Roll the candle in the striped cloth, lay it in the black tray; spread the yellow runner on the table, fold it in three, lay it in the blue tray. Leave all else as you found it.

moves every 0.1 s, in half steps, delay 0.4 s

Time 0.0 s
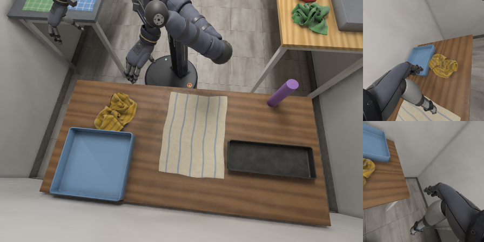C571 R366656410500600500422500438096t515488623i521606624m504606625r487607622l472604602e340620492 L458646355500600500578500562096t515512623i521394624m504394625r487393622l472396602e538648376

hold
B500500502
B499500508
B498500516
B498500525
L504500500 B497500532
B496500540
R502500499 B495500546
B495500553
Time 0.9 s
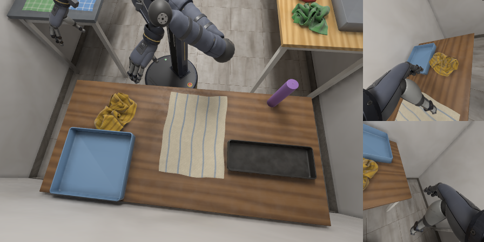C571 R370656406500600500424500435096t515488623i521606624m504606625r487607622l472604602e341620487 L464646356500600500576500565096t515512623i521394624m504394625r487393622l472396602e544648380

B494500559
L501500502 B494500564
R503498501 B493500569
L501498502 B493499573
B492499577
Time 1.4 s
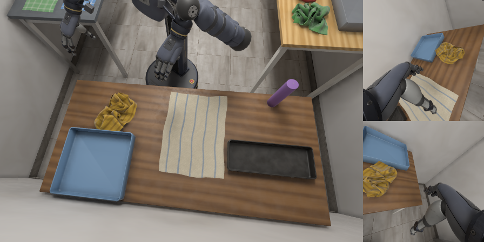C571 R389656392500600500438500422096t515488623i521606624m504606625r487607622l472604602e346620467 L491646360500600500562500578096t515512623i521394624m504394625r487393622l472396602e565649398

B492499580
R500500500 L501500502 B492499582
B492499583
B492499583
B492499582
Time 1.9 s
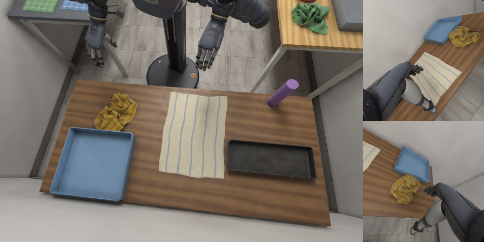C571 R423656379500600500462500408096t515488623i521606624m504606625r487607622l472604602e360620438 L529646375500600500538500592096t515512623i521394624m504394625r487393622l472396602e589649433

B492499581
B492499580
B492499577
B492499574
B493499569
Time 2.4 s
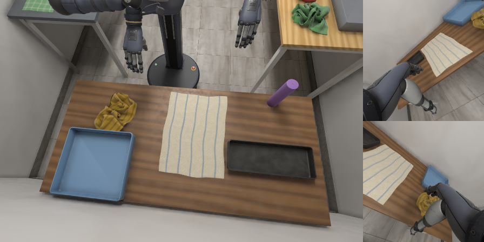C571 R463656375500600500492500400096t515488623i521606624m504606625r487607622l472604602e385620412 L565646405500600500508500600096t515512623i521394624m504394625r487393622l472396602e605649478

B494499565
R497500499 B494500559
B495500554
B496500547
B496500541
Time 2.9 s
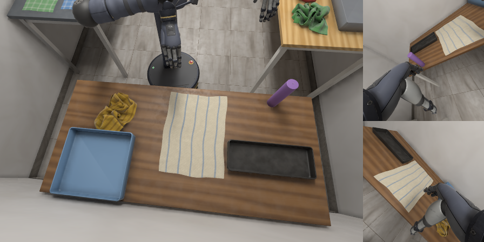C571 R497656382500600500519500402096t515488623i521606624m504606625r487607622l472604602e413620397 L588646439500600500481500598096t515512623i521394624m504394625r487393622l472396602e606649520

L498500497 B497500533
R497500499 B498500526
B498500518
R496500498 L498500497 B499500510
B502500500
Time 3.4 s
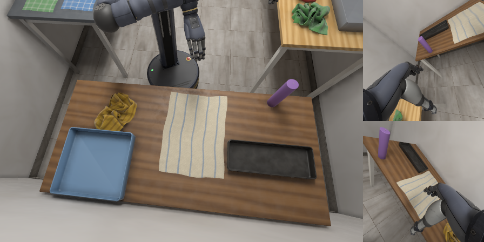C571 R517656391500600500536500407096t515488623i521606624m504606625r487607622l472604602e431620391 L597646462500600500464500593096t515512623i521394624m504394625r487393622l472396602e601649545

B512500487
B525499471
R501504490 L502502489 B538498457
L501502483 B549497447
R498504489 B557497440
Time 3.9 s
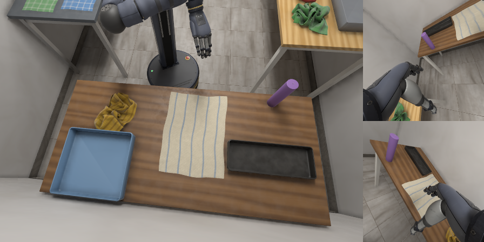C571 R519655392500600499538499407096t515488623i521606624m504606625r487607622l472604602e434620389 L598646464500600499462501593096t515512623i521394624m504394625r487393622l472396602e601649547

R497502495 B561496435
B561496434
B557497437
B551497445
B542498453
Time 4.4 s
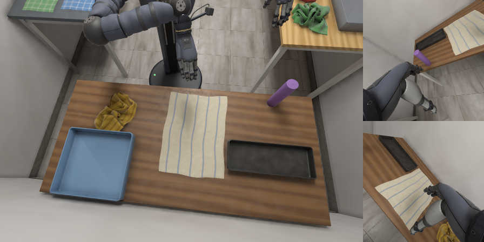C571 R502656357500600500518500402096t515488623i521606624m504606625r487607622l472604602e417620373 L593646411500600500482500598096t515512623i521394624m504394625r487393622l472396602e614648492

B530499467
L501498509 B515499483
hold
R506494513 L504498514
hold
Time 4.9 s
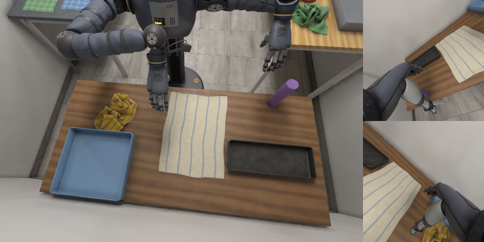C571 R479656328500600501498501400096t515488623i521606624m504606625r487607622l472604602e399620361 L579646363500600501502499600096t515512623i521394624m504394625r487393622l472396602e615648440

hold
hold
hold
L501498502
hold
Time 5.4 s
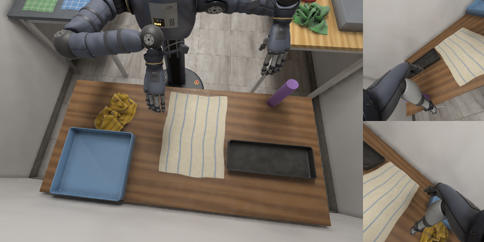C571 R479656328500600500497500400096t515488623i521606624m504606625r487607622l472604602e399620361 L579646364500600500503500600096t515512623i521394624m504394625r487393622l472396602e615649439

hold
hold
R496508505t500508501i500492501m500492500r500492500l500494503 L506500501498498504500 B500500500
R491518515t500512501i500488501m500488500r500488500l500491505 L513502506495496508500
R484534527503502501500t500512501i500487501m500488500r500488500 L526504512492492514500
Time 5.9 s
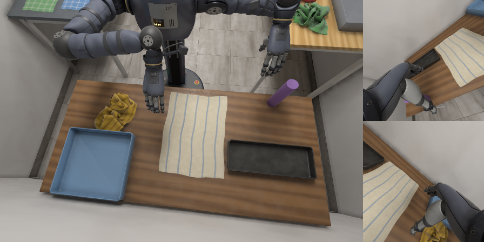C571 R478656328500600500497500400096t515488623i521606624m504606625r487607622l472604602e399620361 L579646363500600500503500600096t515512623i521394624m504394625r487393622l472396602e615648438

R479548537504504500500t500512500i500489500m500488500r500488500l501494503 L536504515490488521500
R471558544504506500500t500512500i500489500m500488500r500488500l501491503 L544506517487486527500
R469564548t500512500i500490500m500488500r500488500l501490502 L547506518485486529500
R468566551504504500500t500512500i500489500m500488500r500488500l500487501 L548508519485484529500
R470566553504506500500t500510500i500489500m500489500r500489500 L548508519486484530500
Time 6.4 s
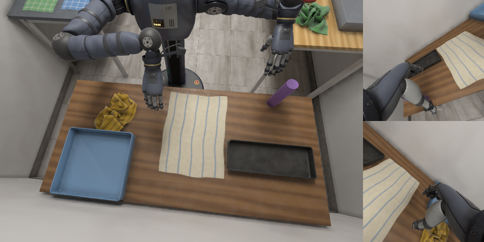C571 R475663333500600502496502400074t515502625i521590626m504592625r488592622l472595607e395623361 L584647364490599494497505600096t515512623i521394624m504394625r487393622l472396602e613657442

R468566551504506500500t500502500i500498500m500499500r500495500l499494498 L548508519486484530500
R469566548504504500500t501512498i500493499m500497499r500497500l499496499 L551508520485484529500
R473558543504504500500t500503500i500498500m500497500l500497500 L550508518485484529500e470542517
R479546537t500507499i500493499m500496500 L548508519485484529500
R485530524503502501500t499497500i500501500r500499500 L548510519486484530500
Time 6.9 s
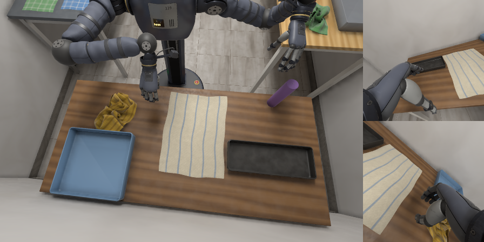C571 R467680347501600505491505401042t515518625i521575626m504575625r488574622l473578609e387633364 L596649369464591477479516597096t515512623i521394624m504394625r487393622l472396602e605675448

R491516513t500498500i500501500 L548510519486484530500
R496508505t500497501 L548510519485484529500
L545512519485484529500
L544518517486484530500
L542524511486484530500t500496501i500504501m500504500r500504500l500503502
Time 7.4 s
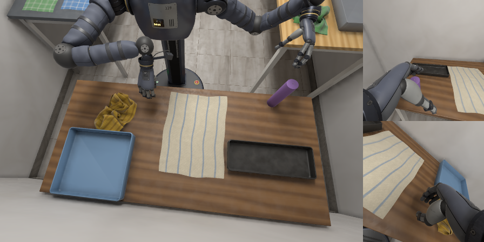C571 R461691355501600507488507401034t515522624i521571625m504572625r488573622l473575609e383639366 L608650373446573459460520589096t515512623i521394624m504394625r487393622l472396602e597686450

L539534506485484529500m500505500r500505500
L535544499485484529500t500496501i500506501m500505500r500505500l500503502
L533552496485484529500t500495500i500505500m500505500r500505500l500504502
L532556494485484529500t500495501i500502500m500501500r500504500
L531556492486484530500t500487502i500505501m500503500
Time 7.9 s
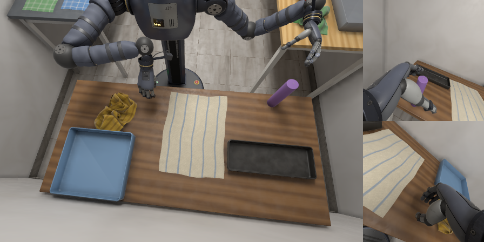C571 R461692356501600507489507401036t515521625i521572625m504572625r488573622l473575609e383639366 L620655376436549441441518579096t515509624i521398625m504397625r488397622l472398604e589695450

L531558492486484530500t500496500i500502500m500501500
L529558493485484529500t500492501i500505501m500503500
L528558492485486529500t500506499i500497499m500501500
L521562489487488525500i500497499
L513566487491490520500
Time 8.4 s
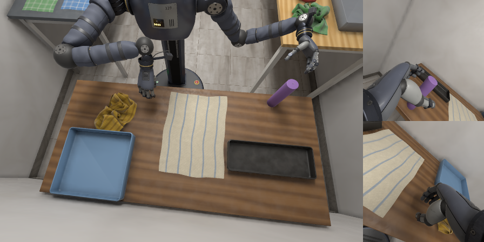C571 R461692356501600507489507401036t515521625i521572625m504572625r488573622l473575609e383639366 L629669374436522426426510567080t515498626i521405626m504402625r488402622l472402606e577704445

L501564483496492512500
L494560483497496507500
L491546487
L494528490
L497514495
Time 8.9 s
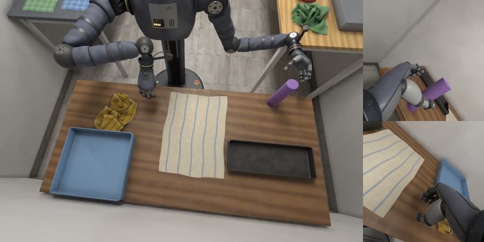C571 R461692356501600507489507401036t515521625i521572625m504572625r488573622l473575609e383639366 L634685370442501419419500558086t515503625i521403625m504403625r488402622l472402606e568710440

R501500502
hold
hold
L493500493t500497500i500504500m500503500r500504500
L486500483i500504501m500501500l501503501
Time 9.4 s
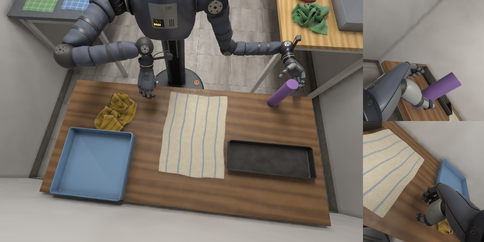C571 R461692356501600507489507401036t515521625i521572625m504572625r488573622l473575609e383639366 L632693368442500419419500558086t515503625i521403625m504403625r488402622l472402606e565711438

L475500468t500488501i500508501m500504500
L468500457t500499500i500502500m500501500l500502501
L464500452t500492500i500505500m500503500
L465500453t500502499i500501500m500503500r500503500l500504502
L469500458t500499499i500502500m500505500r500505500
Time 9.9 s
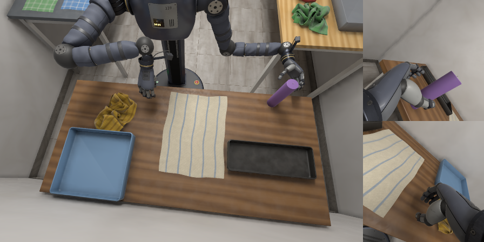C571 R461692356501600507489507401036t515521625i521572625m504572625r488573622l473575609e384639366 L630693364442500419419500558078t515499625i521408626m504405625r488406622l473404606e562712437

L474500467t500498500i500502500m500502500
L483500477t500488500i500507500m500503500
L491500487t500501500i500499500m500501500
L496500493t500504500i500498500
hold
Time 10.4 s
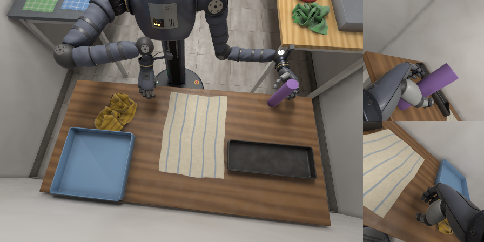C571 R461692356501600507489507401036t515521625i521572625m504572625r488573622l473575609e384639366 L621693353442500419419500558069t515495625i521412626m504410625r488410622l472408608e556714432

hold
Lt500497500i500503500m500504500r500504500l500504501
Lt500497500m500505500r500505500l500505501
Li500503500m500505500r500505500l500505500
Lt500497500i500504500m500505500r500505500l500504500
Lm500505500r500505500l500504500
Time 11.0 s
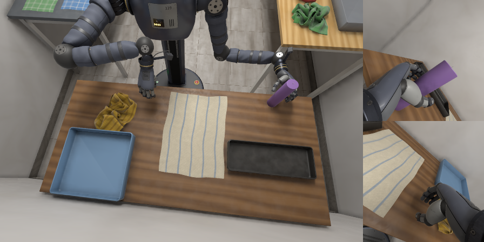C571 R461692356501600507489507401036t515521625i521572625m504572625r488573622l473575609e384639366 L620693351442500419419500558068t515495625i521412626m504411625r488411622l472409609e555714431

Lt500497500i500504500m500505500r500505500l500505500
Lt500497500i500504500m500505500r500505500l500504500
Lt500497500i500505500m500505500r500505500l500504500
Lt500496500i500505500m499500500r500505500l500504500
Lt500496500i500506500m500499500r500499500l500504500
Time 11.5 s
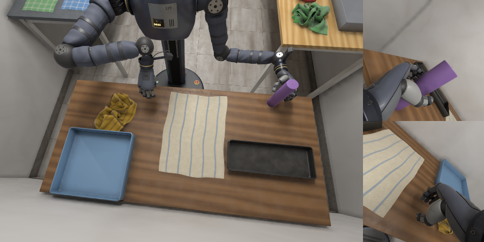C571 R461692356501600507489507401036t515521625i521572625m504572625r488573622l473575609e384639366 L620693351442500419419500558057t515490625i521418626m504420625r488419622l473417609e555714431

Lt500500499i500506500r500498500l500504500
Lt500499500i500501500m500501500r500501500l500504500
Lt501487498i500507498m500504499r500502500
Lt502474495i500512497m500507498r500503499l500501500
Lt502466492i500516496m500508498r500504499l500501500
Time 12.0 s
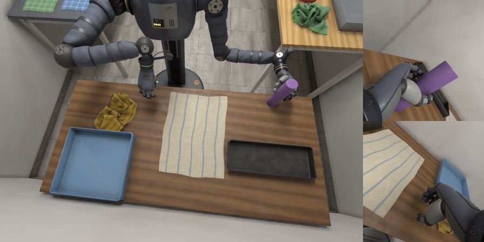C571 R461692356501600507489507401036t515521625i521572625m504572625r488573622l473575609e384639366 L620693351442500419419500558049t515487625i521425626m504422625r488423622l472424609e555714431

Lt502469492l500502500
Lt501468492i499519496m500509498
hold
Ll501502500
Ll501502500
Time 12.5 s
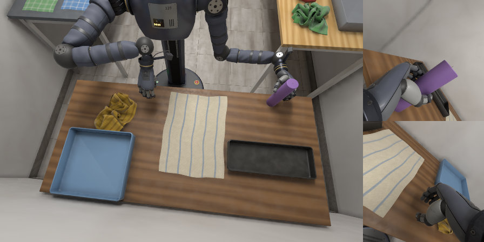C571 R461692356501600507489507401036t515521625i521572625m504572625r488573622l473575609e384639366 L620693351442500419419500558044t516484624i521426625m504425625r488425621l472426609e555714431

L500490500501500497500
L500478500
L500458500501502494500
L498444501504506491500r500504500
L487442499506508487500t501482495i500514496m500507499l501505499
L475448494508510483500i500511498m500506500r500503500
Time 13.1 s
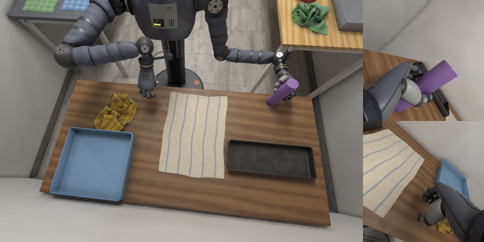C571 R461692356501600507489507401036t515521625i521572625m504572625r488573622l473575609e384639366 L620692351442501419419501558044t515485624i520426625m504426625r487425621l472426609e556714431

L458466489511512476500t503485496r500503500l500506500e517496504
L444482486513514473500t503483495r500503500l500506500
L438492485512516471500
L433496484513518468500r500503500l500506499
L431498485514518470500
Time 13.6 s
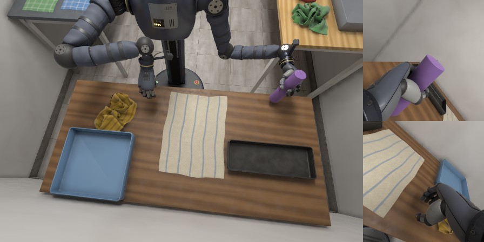C571 R462692356501600507489507401036t515521625i521572625m504572625r488573622l473575609e384639366 L616680350437512423423507564016t514469622i520438623m504438623r488430621l473428609e562712433

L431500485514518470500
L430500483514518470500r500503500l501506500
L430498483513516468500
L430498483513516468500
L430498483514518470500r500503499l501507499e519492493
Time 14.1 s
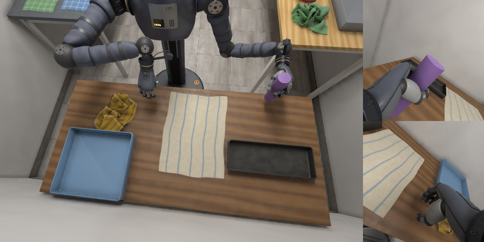C571 R461692356501600507489507401036t515521625i521572625m504572625r488573622l473575609e384639366 L598680346433539436437517576016t515470622i520438624m504439623r488434621l472430609e564712436

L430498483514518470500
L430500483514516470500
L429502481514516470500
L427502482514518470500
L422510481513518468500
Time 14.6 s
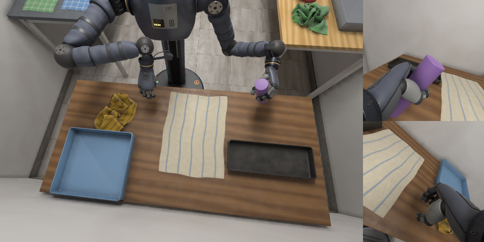C571 R461692356501600507489507401036t515521625i521572625m504572625r488573622l473575609e384639366 L579681342439564453457522587016t515470622i520438624m504439623r488438621l472430609e569710436

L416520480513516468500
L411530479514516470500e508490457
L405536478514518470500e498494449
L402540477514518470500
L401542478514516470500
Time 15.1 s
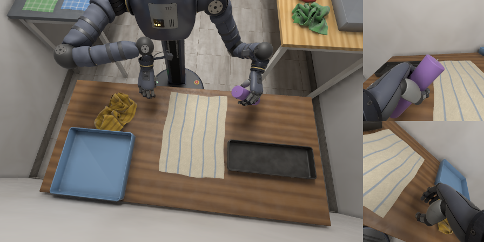C571 R461692356501600507489507401036t515521625i521572625m504572625r488573622l473575609e384639366 L559685337455585472477520595017t516470622i520439623m504439623r488438620l472431609e576705430

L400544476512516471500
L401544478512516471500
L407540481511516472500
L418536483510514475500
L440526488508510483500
